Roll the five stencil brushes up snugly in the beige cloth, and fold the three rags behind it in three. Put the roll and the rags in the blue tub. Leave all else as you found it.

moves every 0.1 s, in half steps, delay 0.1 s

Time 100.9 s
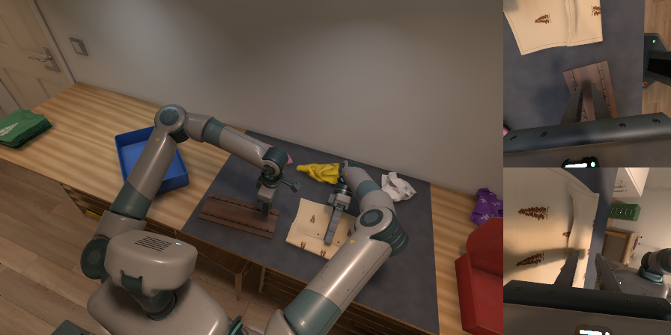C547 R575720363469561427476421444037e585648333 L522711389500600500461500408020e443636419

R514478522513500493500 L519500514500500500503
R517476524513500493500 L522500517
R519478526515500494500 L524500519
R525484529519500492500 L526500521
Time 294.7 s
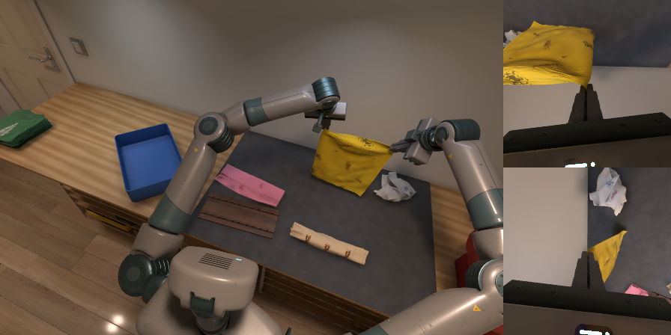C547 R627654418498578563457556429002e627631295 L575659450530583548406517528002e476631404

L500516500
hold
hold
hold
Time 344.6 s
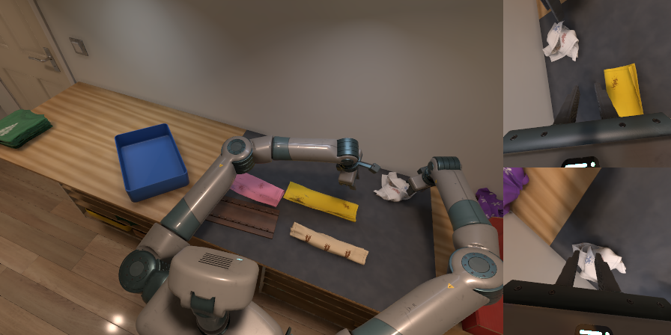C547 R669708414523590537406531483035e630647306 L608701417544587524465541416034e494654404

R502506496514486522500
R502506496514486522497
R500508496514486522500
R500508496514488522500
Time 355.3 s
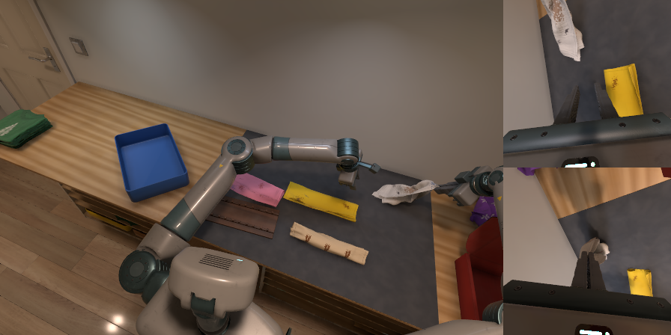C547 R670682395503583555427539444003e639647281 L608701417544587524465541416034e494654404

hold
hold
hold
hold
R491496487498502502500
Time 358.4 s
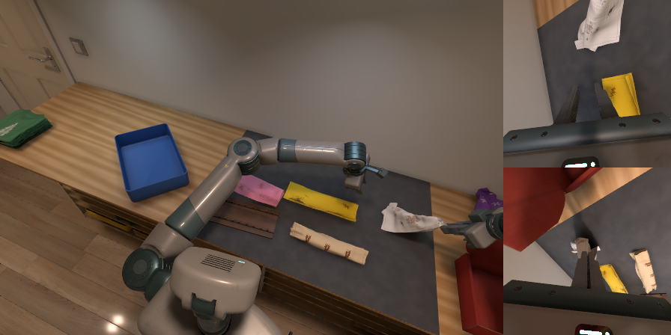C547 R656680356498588547414523454003e640649246 L614701411545587522461541417034e500654403

R467496563500490498500 B500500480
R469498561500490500500 B500500482
R470496555502492500500 B500500484
R475498546502492500500 B500500487
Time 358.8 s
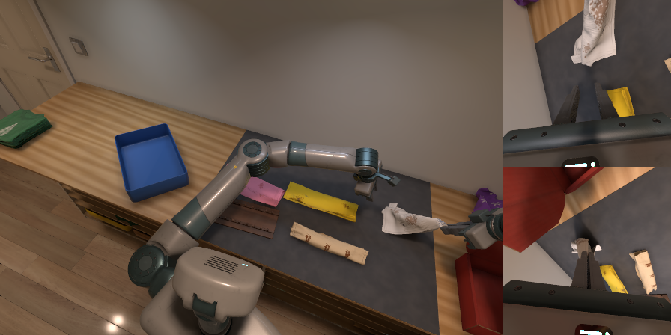C547 R656680356499588547414524454003e638646245 L622701403546587520457541420034e507654402

R480496532 B500500491
R486496521
hold
hold
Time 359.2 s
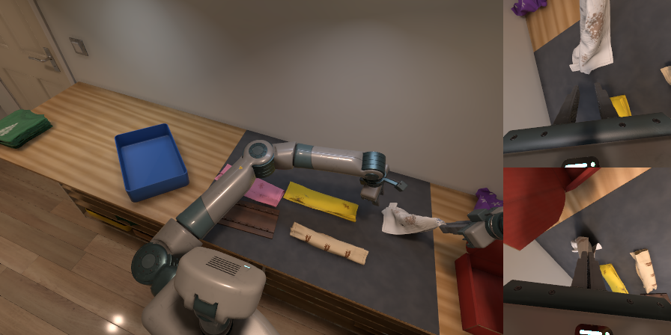C547 R655680357498588548415524454003e637644245 L626701398546587518454541421034e511654401

hold
hold
hold
L498498498498500500500
L501506490490502501500
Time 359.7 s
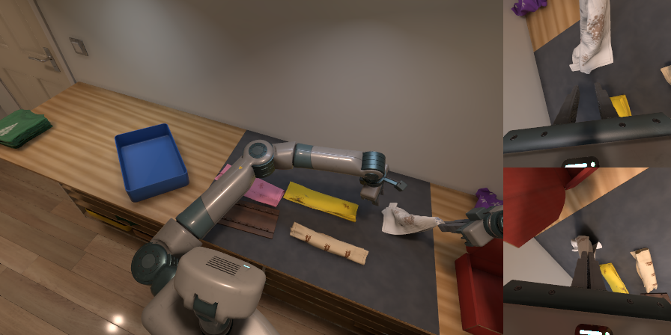C547 R655680358498588548415524454003e637644246 L626701399547587518454541421034e511654401

L506514483481504504500
L511524473473504505500
L516528466471506507500
L520534460469506507500
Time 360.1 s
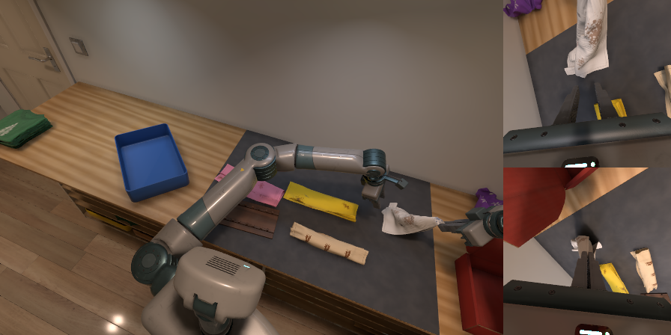C547 R655680358498588548415524454003e637644246 L627704396545589508452532418034e512657400

L523538456469506505500
L525540454469504505500
L525542456469504505500
L525542456469504507500
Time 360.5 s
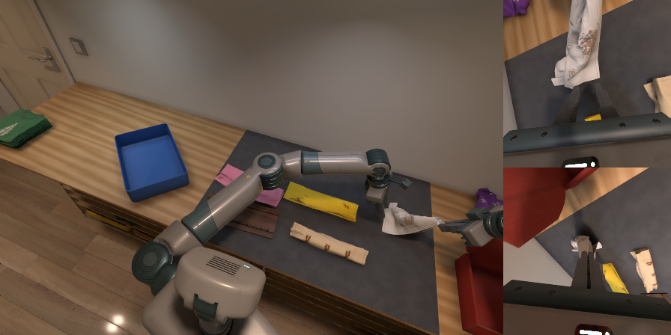C547 R655680358498588548415524454003e637644246 L631710389542590491449516416034e518664397

L524542460469506507500
L524546468
L523550474488502501500
L520552480
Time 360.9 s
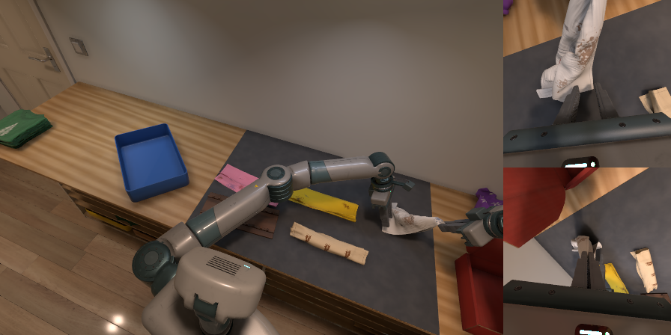C547 R655680358498588548415524454003e637644246 L636718383538589477446501416034e526671389

L518550484
L513542487
L509534489
L505520492
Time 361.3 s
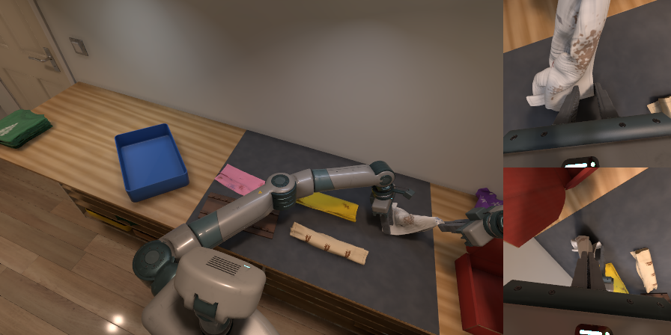C547 R655680358498588548415524453003e637644246 L640726381538589475446500416034e529676385

hold
L498502498
hold
hold
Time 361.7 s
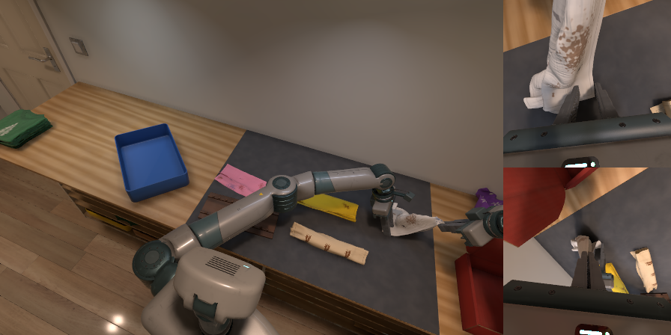C547 R655680358498588548415524453003e637644246 L640728380539589476446500416034e530677384

hold
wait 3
L498500500500500500494
L500500502500500500488
L500502502
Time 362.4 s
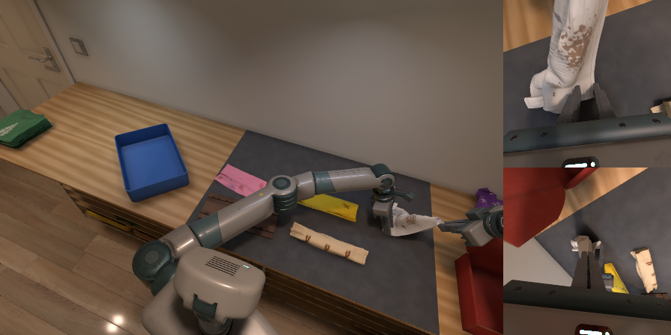C547 R655680358498588548415524454003e637644246 L641728381539589476446501416022e530677384

L500500504500500500494
L501500506
L501500506500500500494
L501502506
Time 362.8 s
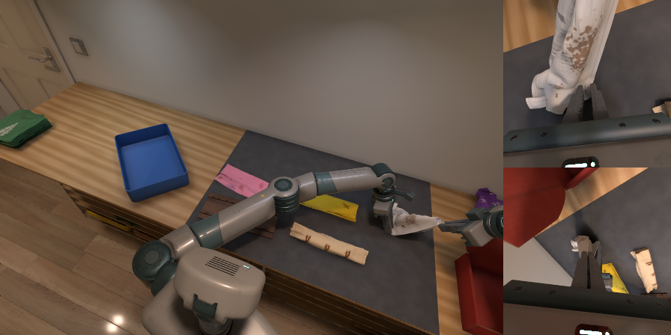C547 R655680358498588548415524454003e637644246 L641728381538589476446500416009e532677382

L499500506500500500495
L499502508500500500495
L499502508
hold
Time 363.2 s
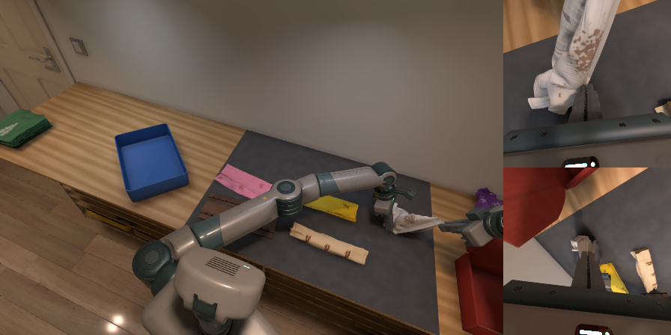C547 R655680358498588548415524454003e637644246 L642728382538589475446500416002e533676379

hold
hold
hold
hold
R502490500500496498500 L491486505504498496500
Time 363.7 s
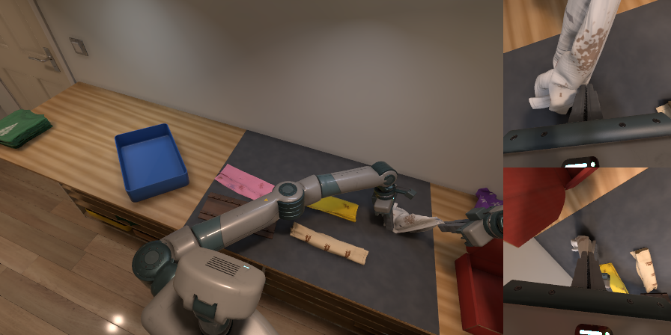C547 R655680358498588548415524454003e637644246 L642728383538589475446499416002e535676376

R506482501500492496500 L483472510509498495500
R510472503501488494500 L473452511511498493500e456478570
R512466503501488494500 L464436512511498493500e453464565
R516460502501488494500 L460424512509500493500
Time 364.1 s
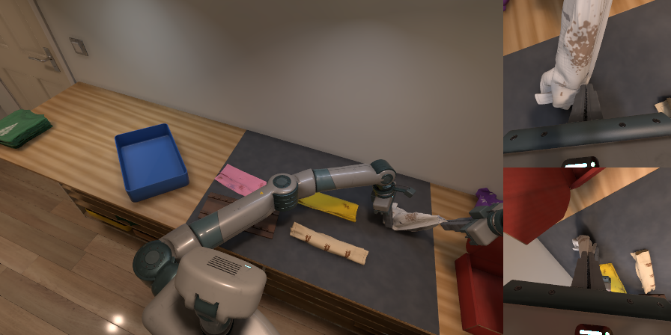C547 R657678358498588548417525450003e637644247 L641723385540589480447505415002e530675384

R520458502501488494500 L460420514509500493500
R522458504501488494500 L462416514509500493500
R521458506501486492500 L464414514511498493500
R523460511503486490500 L468414517513498493500
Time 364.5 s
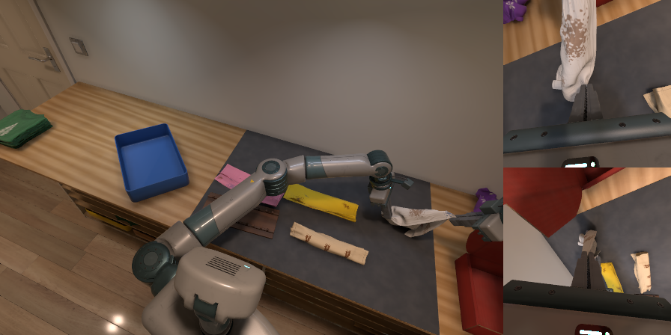C547 R660672359497588548422528444003e636642250 L635711387544588485448511415002e522668393

R527460513505484490500 L472410517515496492500
R530460517505484489500 L476408517517494490500
R534460520505482489500 L480404518519494488500e473440509
R534460524505482489500 L480404518519494488500e473438505
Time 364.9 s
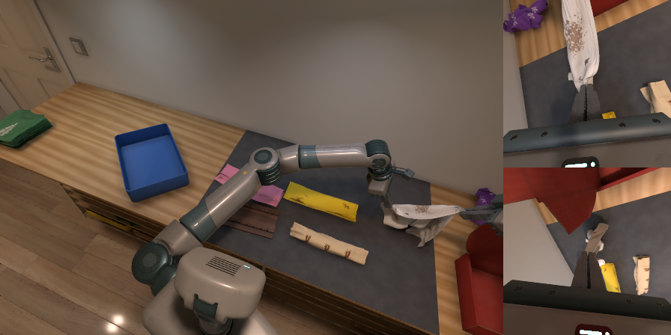C547 R665665361498587550429533438003e636640254 L631697390549587494451521416002e516660398

R533462526507482489500 L480402518519494490500e474440499
R533464526507482489500 L480404516517494490500e478442496
R533466528507482489500 L482406518517494490500
R531470532505484489500 L486410521519494490500
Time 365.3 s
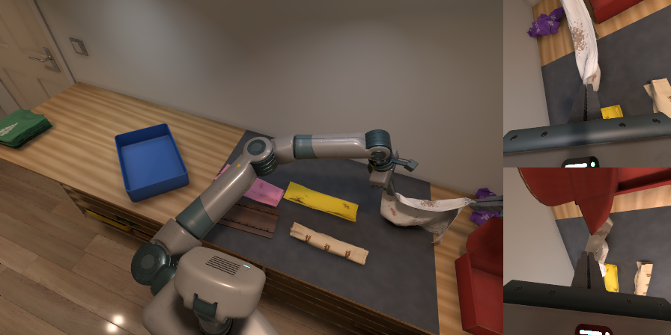C547 R671660365497585553438539433003e634638261 L628681393554584504455533417002e511649399

R528474537507484489500 L489414525519492492500
R528478541507486489500 L493416527519492494500
R529480543507486489500 L495416530519492494500
R527480545507486487500 L499420530519492494500
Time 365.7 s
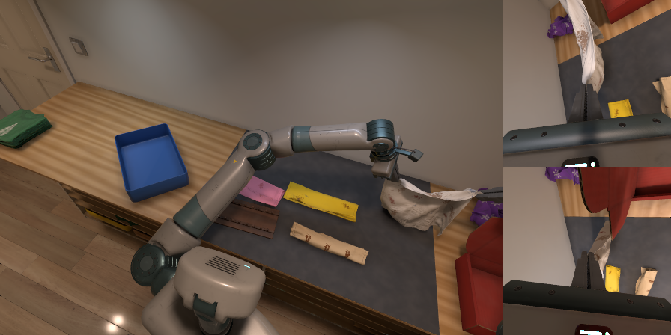C547 R676656371497583555446545429003e633637271 L627668397557581515460543419002e508641397

R525480543507486487500 L499424532517492494500
R522484539507486487500 L497432532517492494500
R517488530507486489500 L497444526517492494500e501470476
R510490519 L496462516515494496500
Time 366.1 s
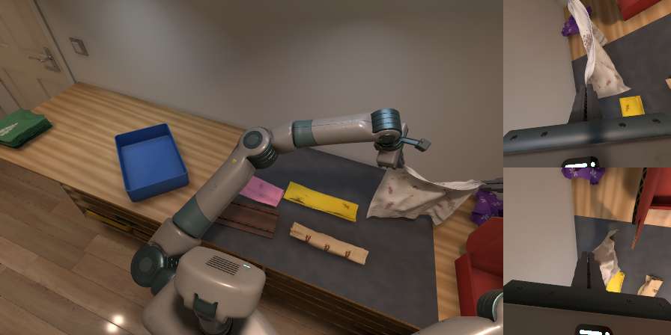C547 R681653378498581558455551427003e629636283 L627656402558577525465552422002e508635393

L497478508
hold
hold
hold
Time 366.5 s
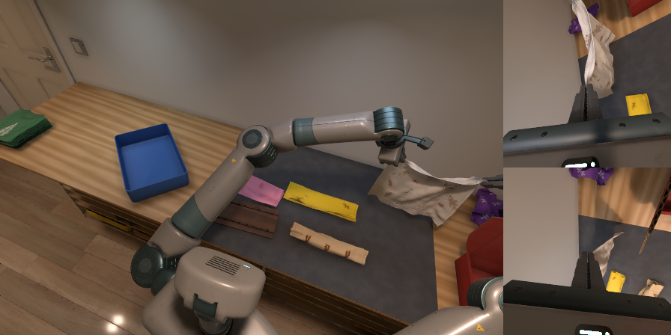C547 R682652380497580560459554426003e627636288 L627653404559575530467556424002e508631391

hold
hold
hold
R492498497
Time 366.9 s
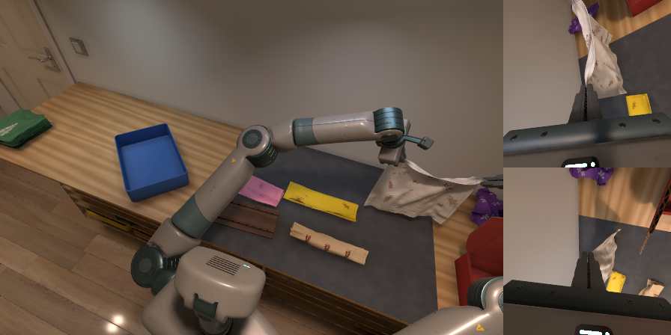C547 R683653380498580560459554426003e627636288 L627653404559575530467556424002e508631391

hold
R492500497
R492500497500498500500
hold
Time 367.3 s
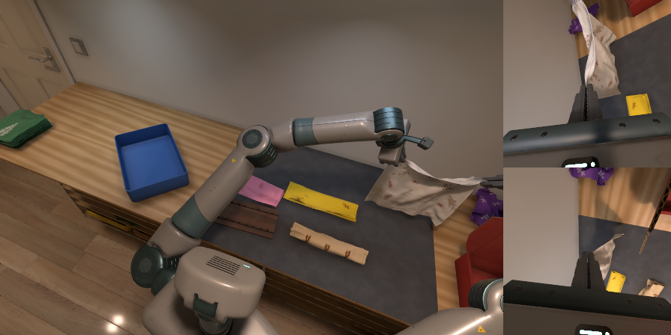C547 R682653380498580560459554426003e627636288 L627653404559575530467556424002e508631391

R494498497
hold
hold
hold
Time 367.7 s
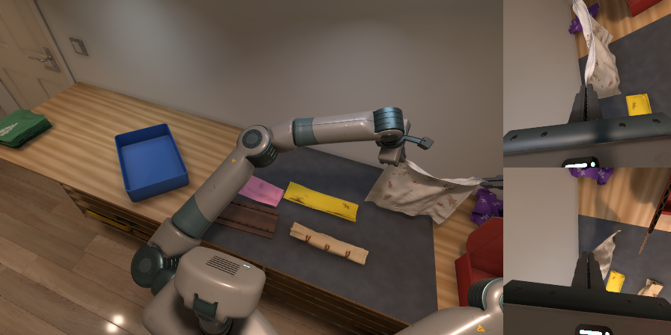C547 R682653380497580560459553426003e627636288 L628653404559575530467556424002e508631391

hold
hold
hold
hold
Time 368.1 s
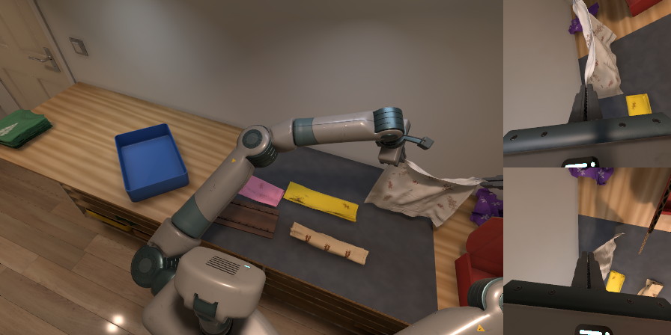C547 R682653380497580560459553426003e627636288 L628653404559575530467556424002e508631391

hold
hold
hold
hold
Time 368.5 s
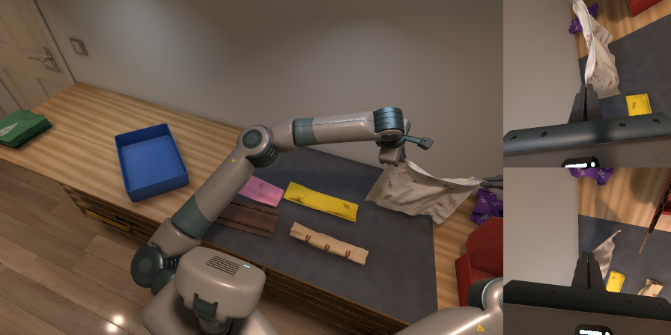C547 R682653380497580560459553426003e627636288 L627653404559575530467556424002e508631391

hold
hold
hold
hold
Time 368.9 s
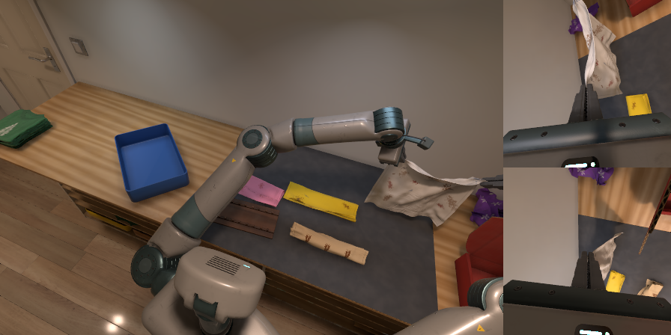C547 R682653380497580560459553426003e627636288 L627653404559575530467556424002e508631391

hold
hold
hold
hold
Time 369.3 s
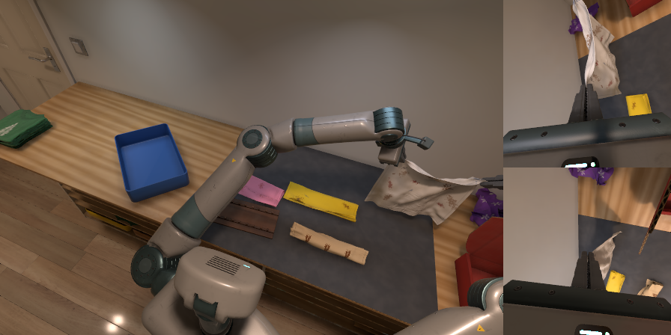C547 R682653380497580560459553426003e627636288 L627653404559575530467556424002e508631391

hold
R501508510506498497500 L501502510504500496500
R508520521511498493500 L506506523509500495500
R515534532513496489500 L510512535513500493500
R520540538515496490500 L513516544515500494500
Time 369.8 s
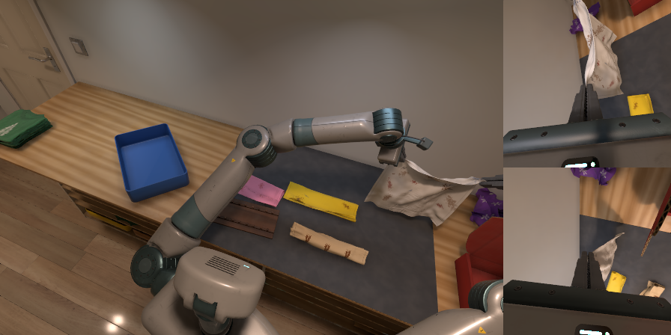C547 R683654381498579561461556427003e628638287 L628653405560574532468558425002e508632391

R520544538515496490500 L513518544515500494500
R516544534515496490500 L510520541515500494500
R508540521 L503522525511500495500
R501534506507498495500 L497524508
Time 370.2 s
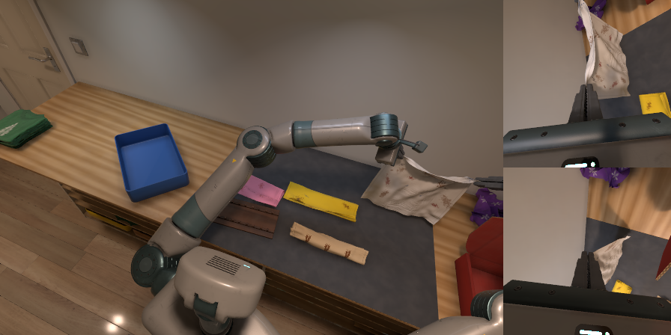C547 R687661388500574567465563431003e632644284 L631656412562569537470565430002e507635394

R494530495e513518473 L495528493
R491528487e513516469 L491530487
R486526480 L488528481
R485522472498500502500 L485524474498500500500
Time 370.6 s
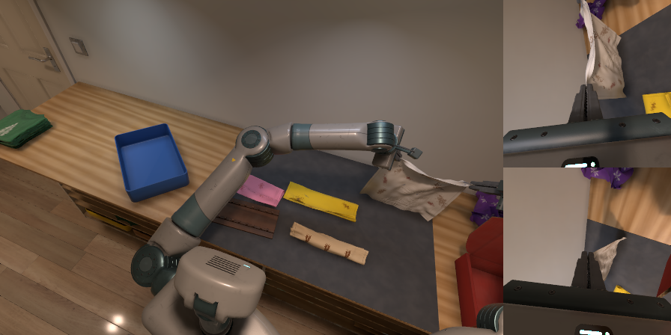C547 R687667388502572569468566432003e635647278 L631661412563567539471567432002e506637396

R481520468 L482520466496500502500
R480518464496500502500 L480516462
R478518459 L478516457496500502500e496496502
R478518457496498502500 L477518455496500502500
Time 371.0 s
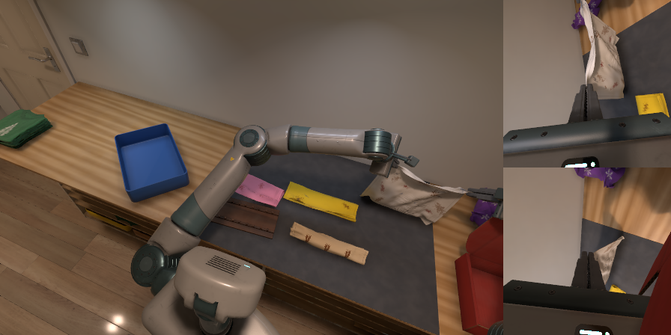C547 R685671384501573569467565432003e638649271 L629665408562568538470566431002e505637398

R479522455 L475524453496500502500
R477526455496500504500 L475530453496500502500
R475532453 L475534451496500502500
R475534453496500502500 L475536451496500502500
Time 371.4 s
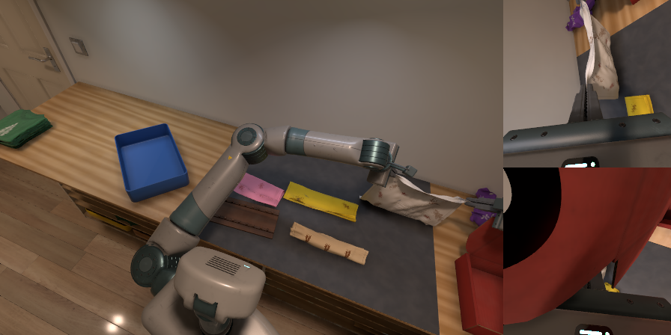C547 R682675377500574567467563430003e639651262 L626669400562569537470564429002e503636399

R477532455496500502500 L477534453
R480528462 L480530460496500502500
R486526476 L487520474
R493520489500498502500 L493512487498500502500
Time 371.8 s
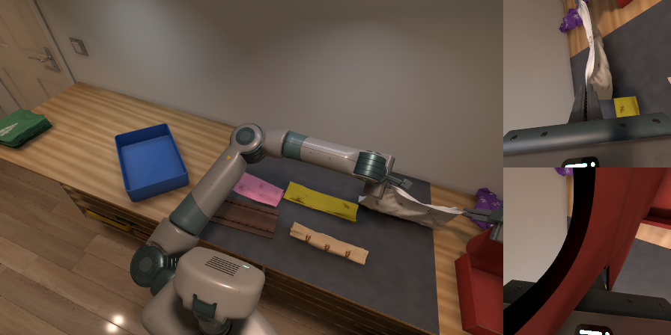C547 R679679369501576565466562429003e640653253 L622674393562570536470563428002e502638400

hold
hold
L498498500
hold
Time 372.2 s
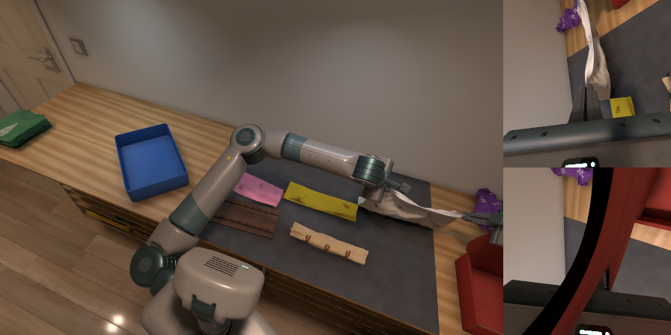C547 R678680367501577564467560428003e640653252 L622676391561571535469562428002e502638400

hold
hold
L500498500
hold
L500498500
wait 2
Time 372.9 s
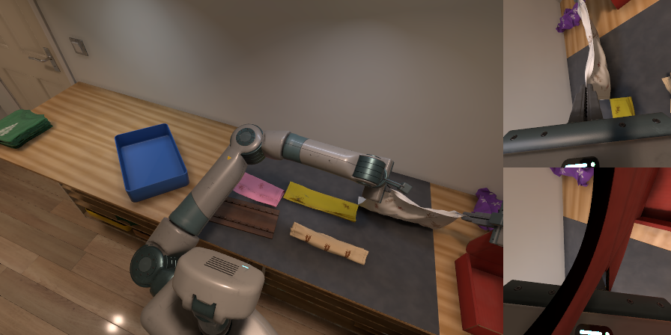C547 R678680367501577564467560427003e640653252 L622676391561571535469562428002e503638400

R498512504496506498500 L498500500498500502500
R498514502487512491500 L496500498496500502500
R496512502480516484500 L496502496494500503500
R496508500476518479500e487460527 L494504495494500503500
R492502499474518477500 L493504493494500503500
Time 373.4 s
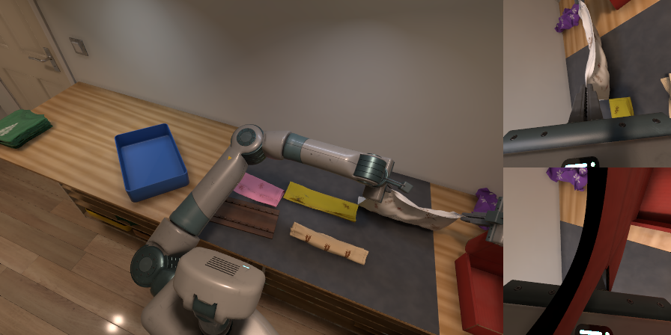C547 R679682367508581558465557425003e640651254 L622676391560572534469560426002e503638400

R492496497474518477500 L493502491494500501500
R492494495474518477500 L491502491494500501500
R492494495472520477500 L493502493494500501500
R495496493472520477500 L494504495494500503500
